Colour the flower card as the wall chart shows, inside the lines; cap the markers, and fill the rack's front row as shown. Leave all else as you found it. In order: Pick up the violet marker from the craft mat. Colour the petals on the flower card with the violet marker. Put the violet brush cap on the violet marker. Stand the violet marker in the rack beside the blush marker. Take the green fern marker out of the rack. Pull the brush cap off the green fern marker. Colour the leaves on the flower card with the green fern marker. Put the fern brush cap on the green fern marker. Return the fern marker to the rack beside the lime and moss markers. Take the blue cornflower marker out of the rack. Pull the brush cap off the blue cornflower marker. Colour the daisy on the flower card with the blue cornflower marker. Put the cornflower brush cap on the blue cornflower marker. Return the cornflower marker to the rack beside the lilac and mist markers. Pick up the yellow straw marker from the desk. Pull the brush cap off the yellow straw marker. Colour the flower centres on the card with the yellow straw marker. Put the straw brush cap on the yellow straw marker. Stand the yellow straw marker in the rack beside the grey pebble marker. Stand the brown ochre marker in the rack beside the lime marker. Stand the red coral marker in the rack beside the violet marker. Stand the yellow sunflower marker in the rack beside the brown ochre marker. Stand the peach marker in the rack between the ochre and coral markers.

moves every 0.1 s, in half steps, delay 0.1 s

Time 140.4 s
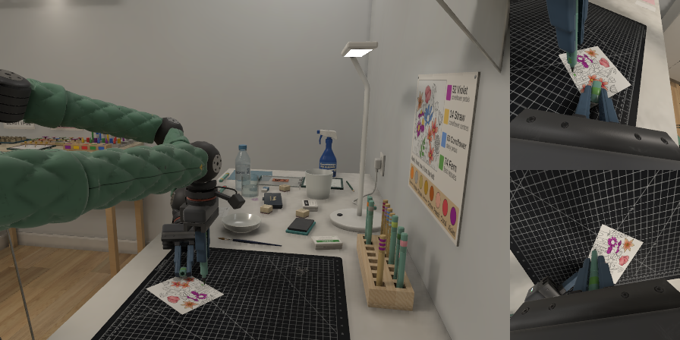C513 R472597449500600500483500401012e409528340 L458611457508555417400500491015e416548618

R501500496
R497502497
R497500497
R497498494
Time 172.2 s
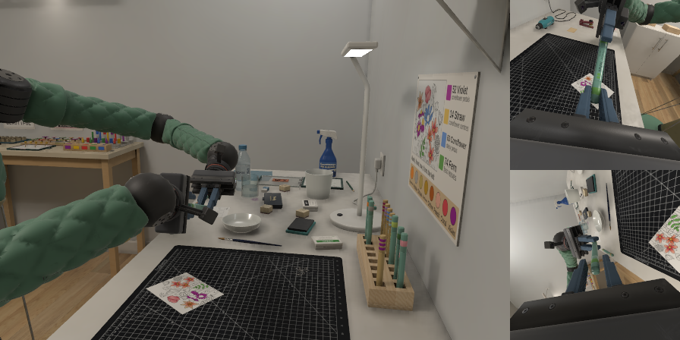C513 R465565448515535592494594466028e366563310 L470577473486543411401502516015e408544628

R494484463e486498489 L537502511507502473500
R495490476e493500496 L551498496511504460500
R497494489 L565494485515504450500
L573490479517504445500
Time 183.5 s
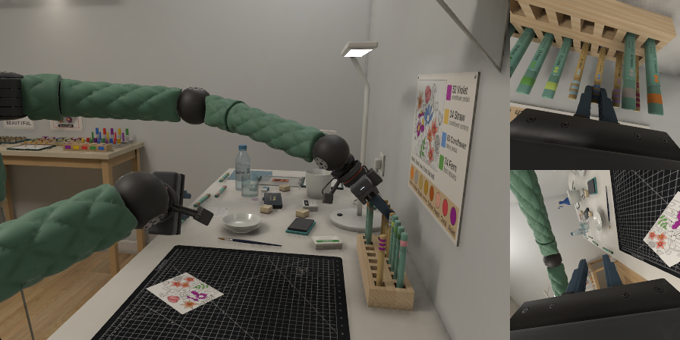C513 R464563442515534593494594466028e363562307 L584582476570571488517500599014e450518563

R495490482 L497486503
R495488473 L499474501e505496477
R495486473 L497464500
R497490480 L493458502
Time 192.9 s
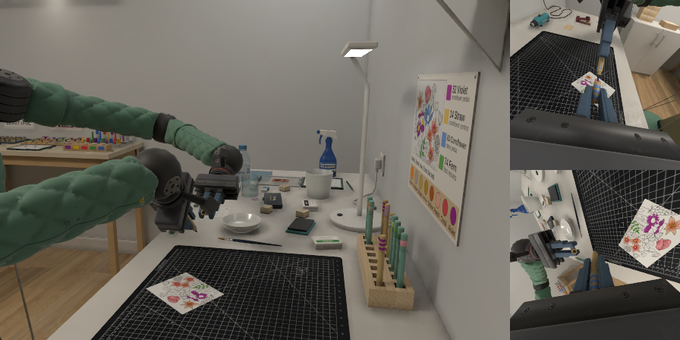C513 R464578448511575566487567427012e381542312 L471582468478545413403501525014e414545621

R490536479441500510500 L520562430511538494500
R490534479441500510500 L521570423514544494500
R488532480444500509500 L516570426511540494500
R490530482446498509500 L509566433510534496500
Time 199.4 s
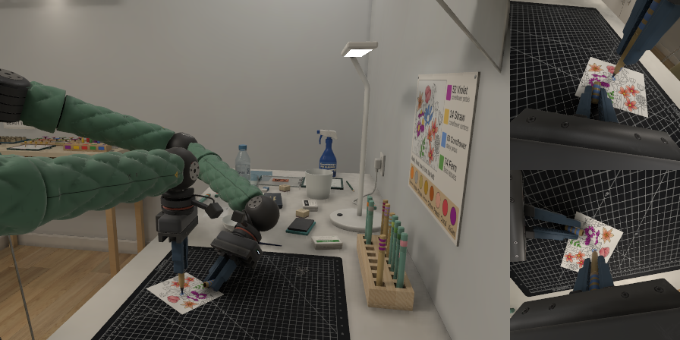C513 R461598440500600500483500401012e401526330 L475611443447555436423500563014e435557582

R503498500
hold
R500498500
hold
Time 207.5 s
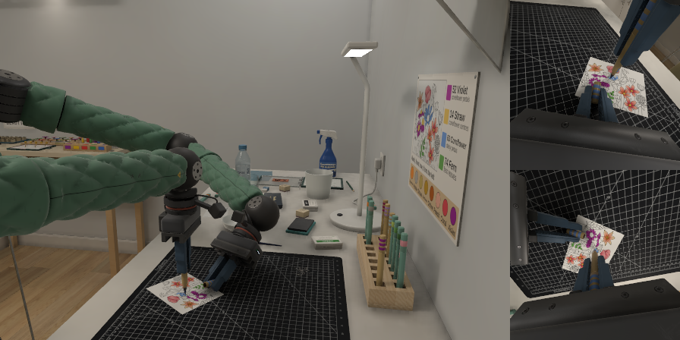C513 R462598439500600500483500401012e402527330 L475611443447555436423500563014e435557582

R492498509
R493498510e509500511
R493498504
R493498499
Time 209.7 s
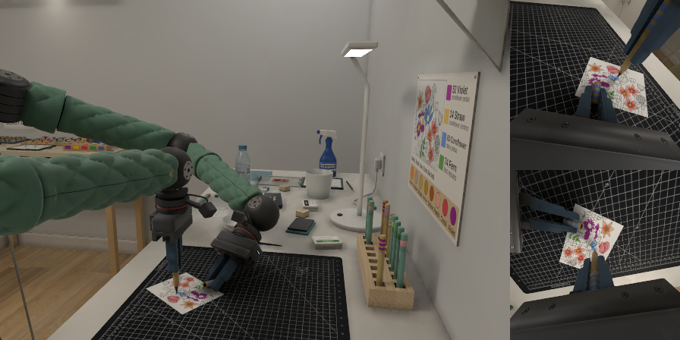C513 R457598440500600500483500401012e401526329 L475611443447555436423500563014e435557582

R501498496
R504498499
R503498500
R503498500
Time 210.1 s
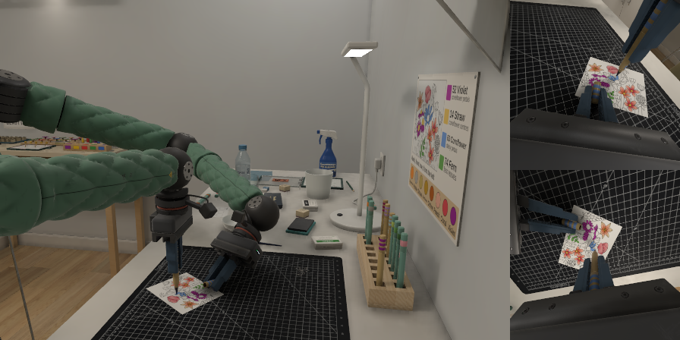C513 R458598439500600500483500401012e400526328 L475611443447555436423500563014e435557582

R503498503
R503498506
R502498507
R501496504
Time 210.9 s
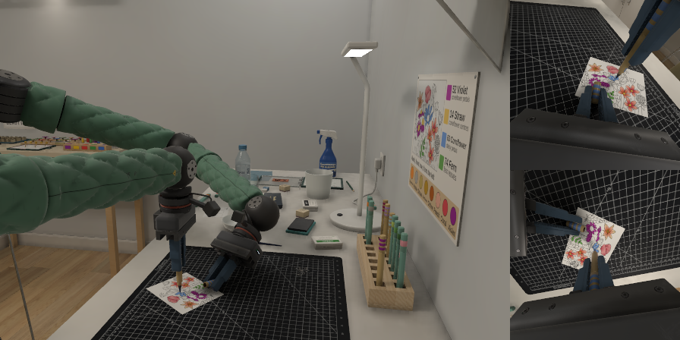C513 R460598440500600500483500401012e402526330 L475611443447555436423500563014e435557582

R500502500
R497500497
R499498496
R498498493
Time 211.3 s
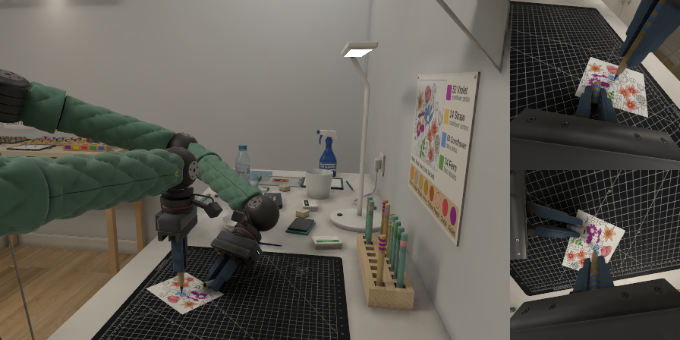C513 R460598440500600500483500401012e402527330 L475611443447555436423500563014e435557582

R497498492
R497498492
R500498494
hold
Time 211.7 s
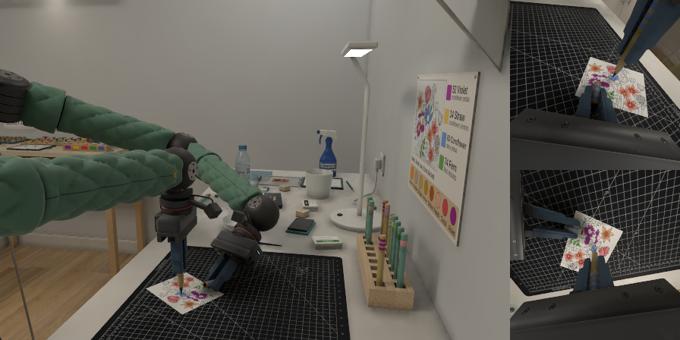C513 R460598439500600500483500401012e401527329 L475611443447555436423500563014e435557582

R500498503
R500498506
R500498506
R501498504
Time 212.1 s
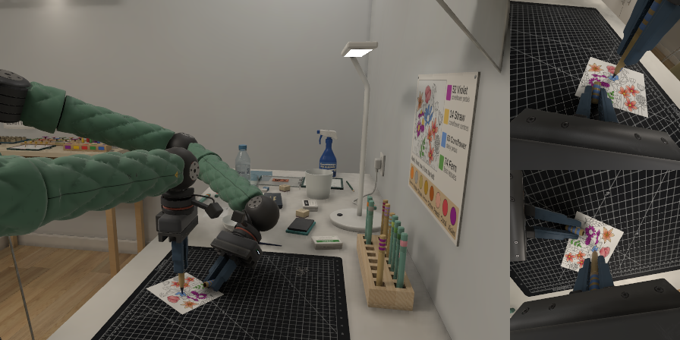C513 R461598440500600500483500401012e401527329 L475611443447555436423500563014e435557582

R501498501
R499498501
R496498504
R494498503
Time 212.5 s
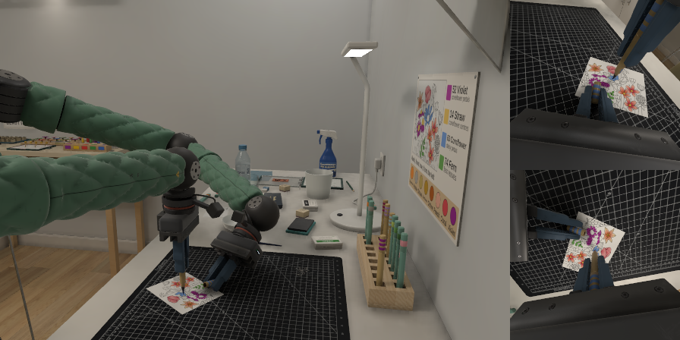C513 R461598440500600500483500401012e402527330 L475611443447555436423500563014e435557582

R494498500
R494498497
R494498500
R497496500
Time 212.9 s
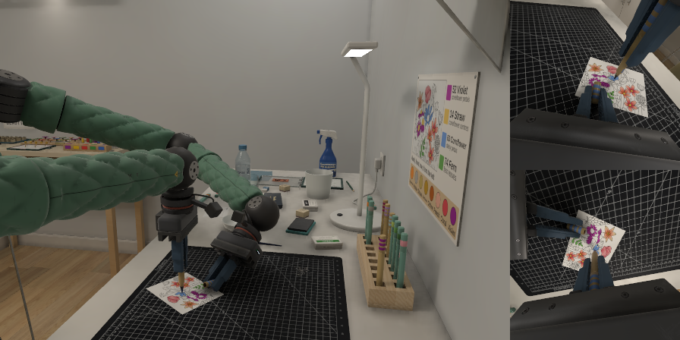C513 R460598440500600500483500401012e402527330 L475611443447555436423500563014e435557582

R497494500
hold
hold
R499496499
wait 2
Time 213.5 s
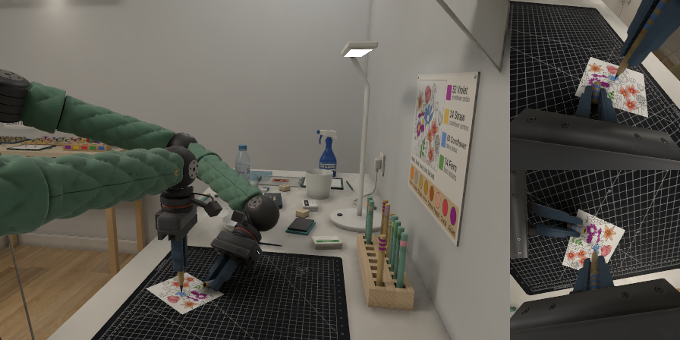C513 R460598440500600500483500401012e402527330 L475611443447555436423500563014e435557582

hold
R503496503
R506496506e510498513
R504498507
R501500504
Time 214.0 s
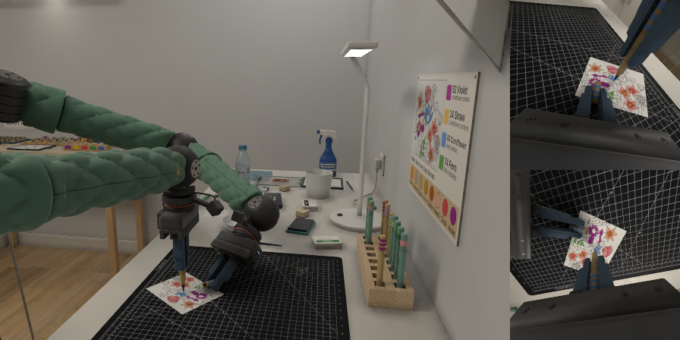C513 R461598441500600500483500401012e402526331 L475611443447555436423500563014e435557582

R500502500
R499502499
R501500496
R503498494
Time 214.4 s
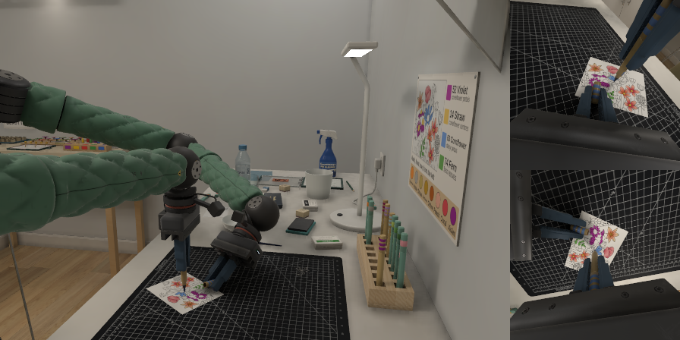C513 R462598442500600500483500401012e403526331 L475611443447555436423500563014e435557582

R504498493
R504498490
R504498490
R504498490
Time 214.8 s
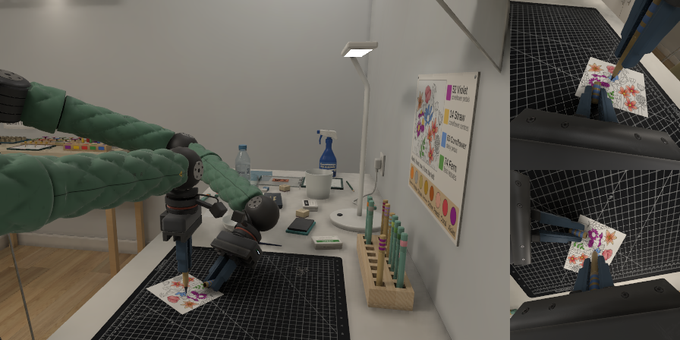C513 R463598440500600500483500401012e402526331 L475611443447555436423500563014e435557582

R500498497
R497498506
R494498509
R496498507
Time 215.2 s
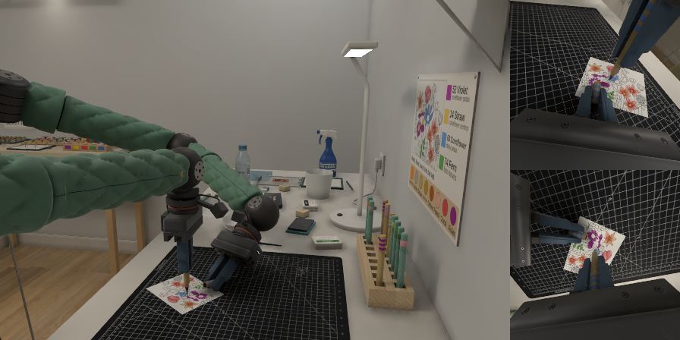C513 R463598440500600500483500401012e403526331 L475611443447555436423500563014e435557582

R494498506
R493498504
R490498504
R490498504
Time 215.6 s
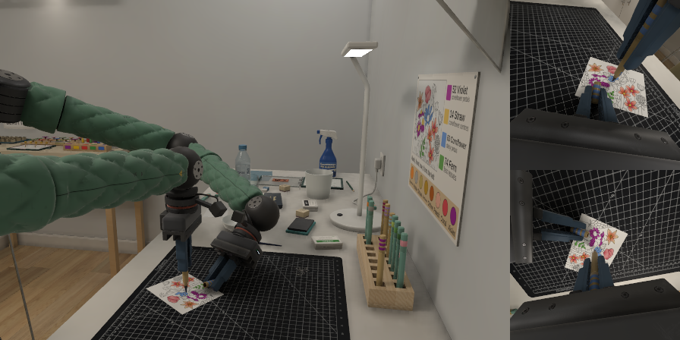C513 R462598441500600500483500401012e403526331 L475611443447555436423500563014e435557582

R494496503
R497494500
R500494500
R501496501
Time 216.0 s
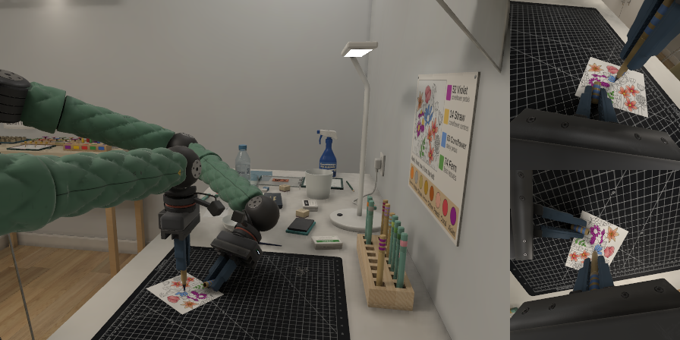C513 R462598442500600500483500401012e403526332 L475611443447555436423500563014e435557582

R500500503
R497502500
hold
R497498497
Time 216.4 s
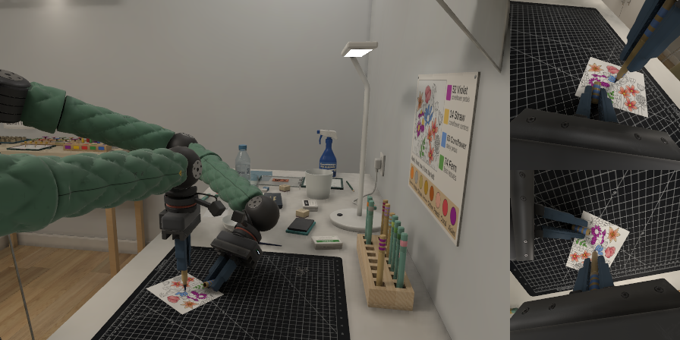C513 R462598442500600500483500401012e403527332 L475611443447555436423500563014e435557582

hold
R500498500
hold
R500498500
R504498499
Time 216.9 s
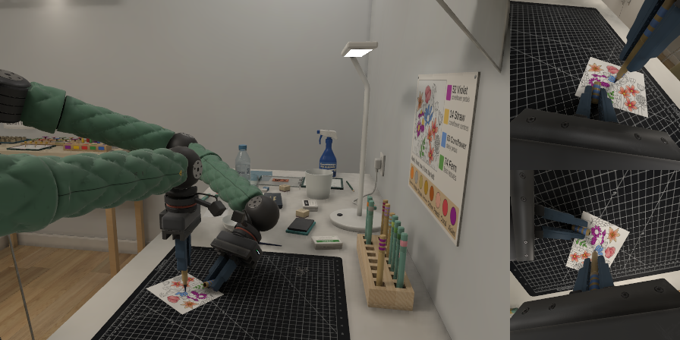C513 R462598442500600500483500401012e403527332 L475611443447555436423500563014e435557582

R506498497
R504498499
hold
R499498501
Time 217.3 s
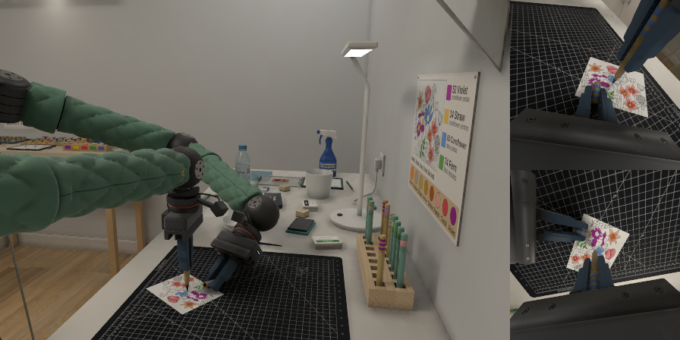C513 R463598442500600500483500401012e403527332 L475611443447555436423500563014e435557582

R497498503
R496498504
R494498503
R493498499
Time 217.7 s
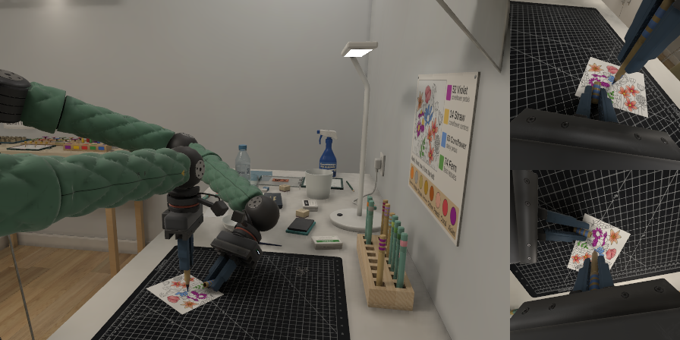C513 R463598443500600500483500401012e404527333 L475611443447555436423500563014e435557582

R491498497
hold
R494498497
R496498499
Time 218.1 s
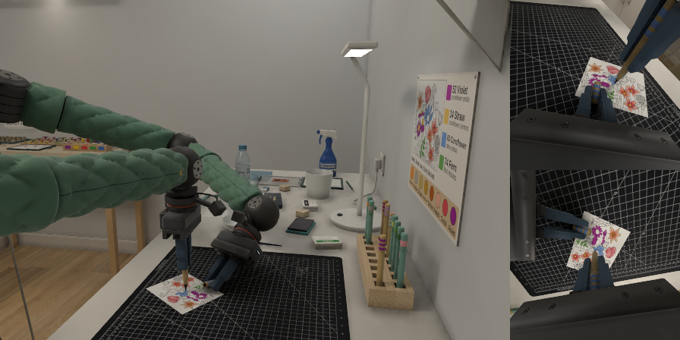C513 R462598443500600500483500401012e403527332 L475611443447555436423500563014e435557582

R496498501
R497498500
R499498496
R499496496
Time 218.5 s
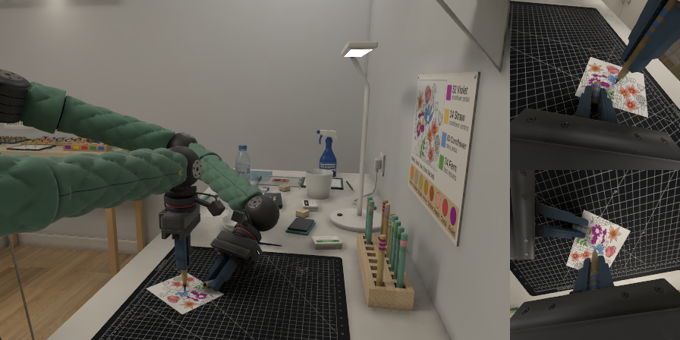C513 R462598443500600500483500401012e403527332 L475611443447555436423500563014e435557582

R500494497
hold
hold
R497496500
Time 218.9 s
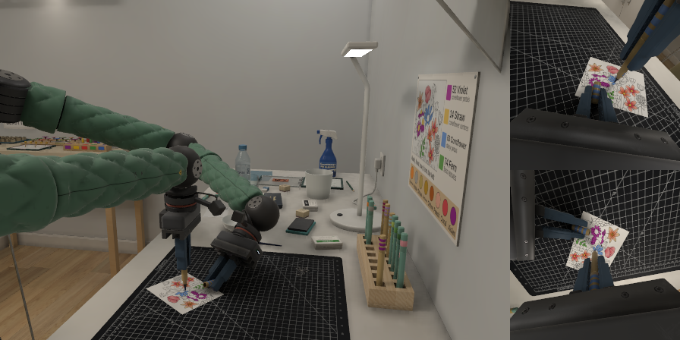C513 R462598442500600500483500401012e403527332 L475611443447555436423500563014e435557582

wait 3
R497498503
R494498506
R496500504
R497502500
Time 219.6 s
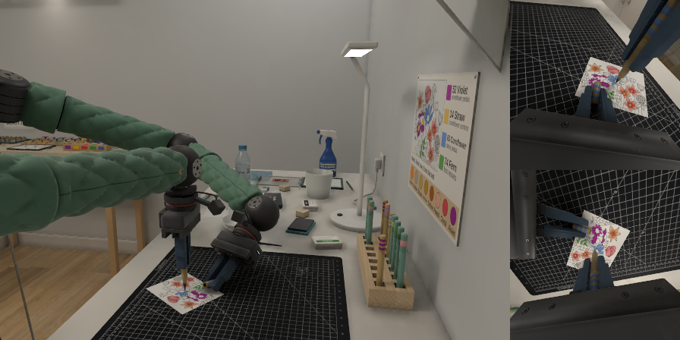C513 R461598443500600500483500401012e403527332 L475611443447555436423500563014e435557582

hold
hold
R497496500
R497494500
R494494503e506498508
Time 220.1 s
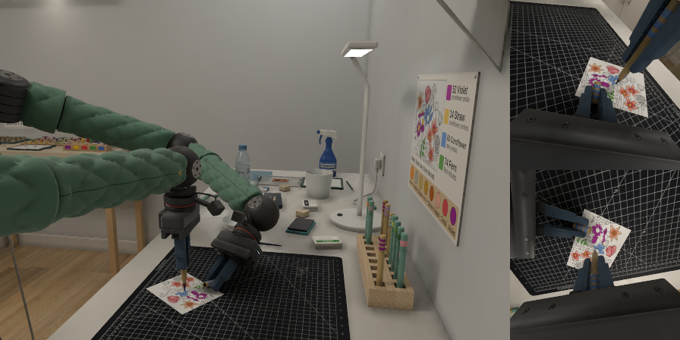C513 R461598443500600500483500401012e403527332 L475611443447555436423500563014e435557582

R492496506
R493500504
R496502501
R496500501
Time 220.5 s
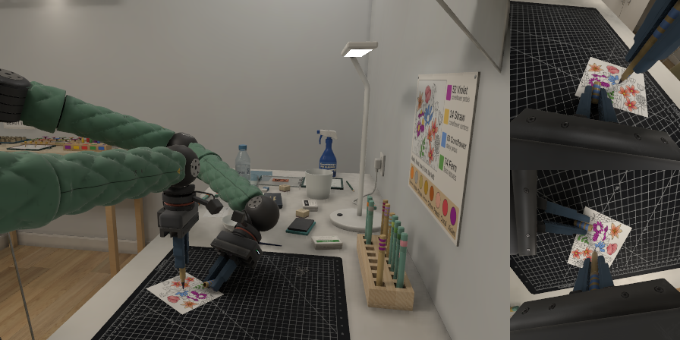C513 R460598444500600500483500401012e404526333 L475611443447555436423500563014e435557582

R493498504
R492498503
R490498499
R491498497
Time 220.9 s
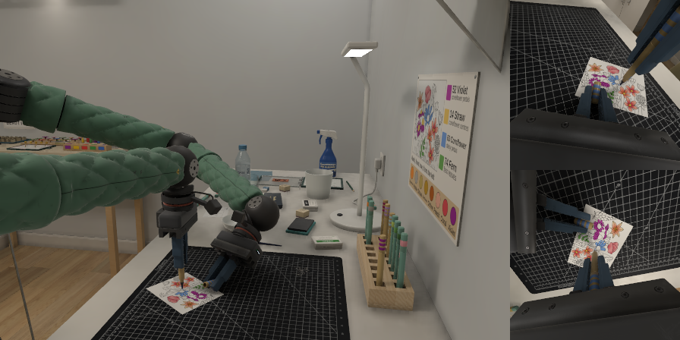C513 R460598445500600500483500401012e404527333 L475611443447555436423500563014e435557582

R494498497
R494498500
R493498502
R493498502
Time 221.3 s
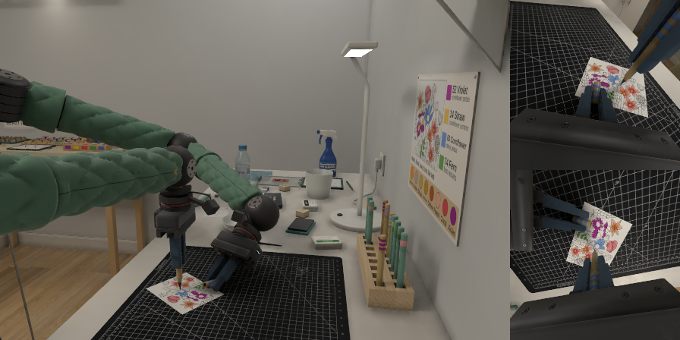C513 R458598445500600500483500401012e404527332 L475611443447555436423500563014e435557582

R492498500
R493498502
R494498500
R494498500
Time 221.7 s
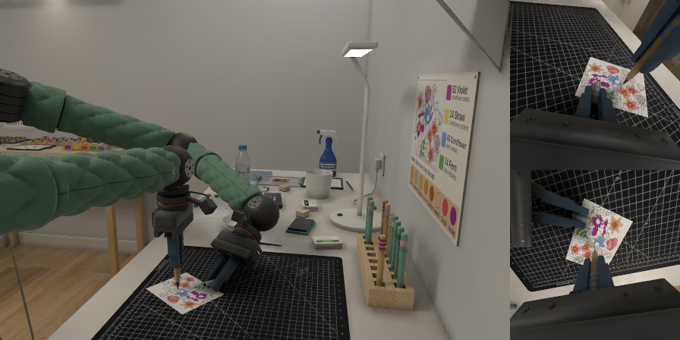C513 R457598445500600500483500401012e403527332 L475611443447555436423500563014e435557582

R494498497
R494498497
R494498497
R493498499
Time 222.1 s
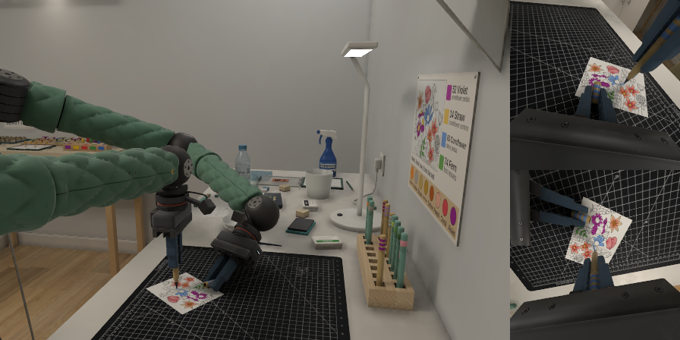C513 R456598445500600500483500401012e403527332 L475611443447555436423500563014e435557582

R494498500
R493498499
R491498497
R496498496
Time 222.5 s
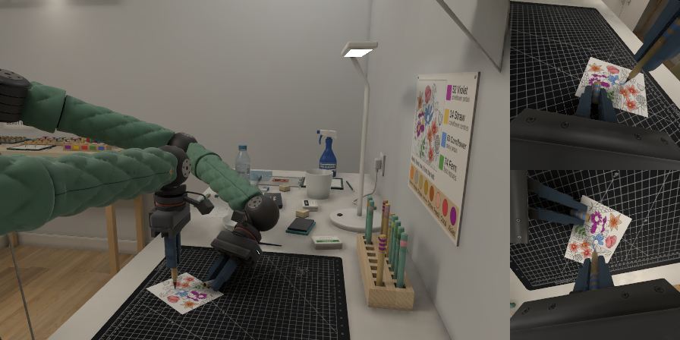C513 R455598445500600500483500401012e403527331 L475611443447555436423500563014e435557582

R500498497
R504498499
R507498498
R508498497
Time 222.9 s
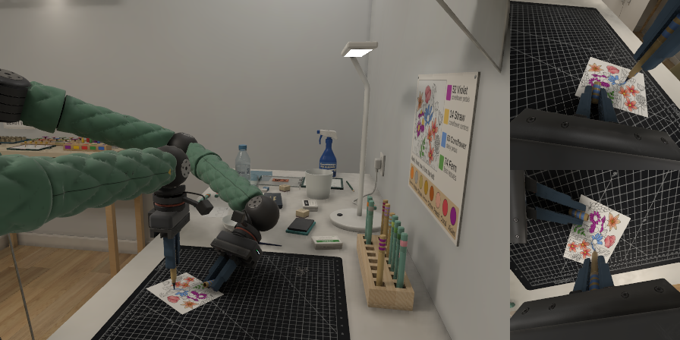C513 R456598445500600500483500401012e403527331 L475611443447555436423500563014e435557582

R507498496
R507498496
R508498497
R506498500
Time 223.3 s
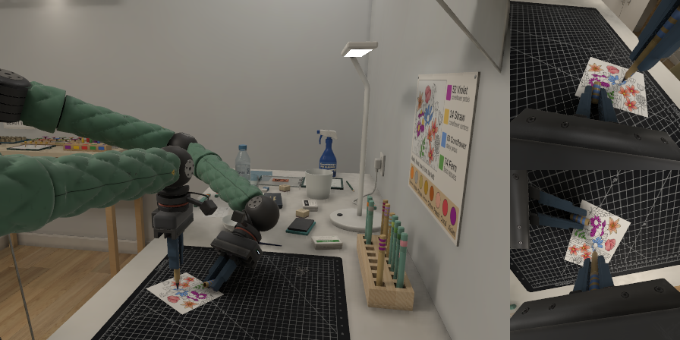C513 R458598444500600500483500401012e403527332 L475611443447555436423500563014e435557582

R503498503
hold
R501498501
R506498500
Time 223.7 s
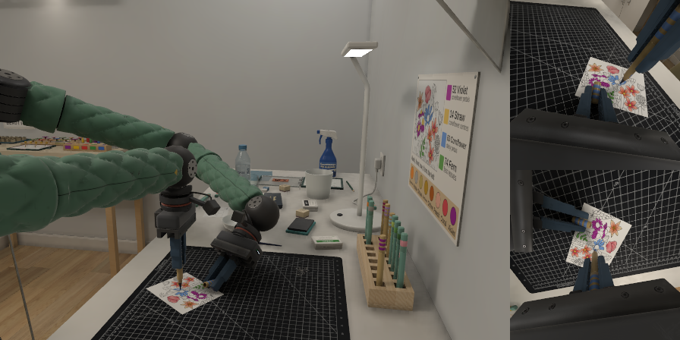C513 R459598444500600500483500401012e403527332 L475611443447555436423500563014e435557582

R507498498
R504496499
R501494499
R499494499
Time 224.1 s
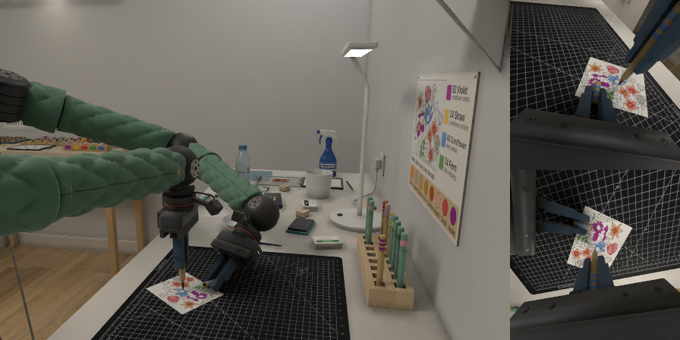C513 R460598444500600500483500401012e404527333 L475611443447555436423500563014e435557582

hold
hold
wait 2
R492496500
R484496499
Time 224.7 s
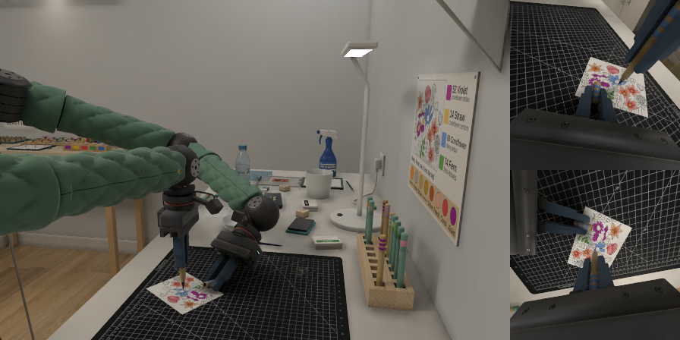C513 R460598444500600500483500401012e404527333 L475611443447555436423500563014e435557582

Re500502500
R491500497
R496500499
R497502500
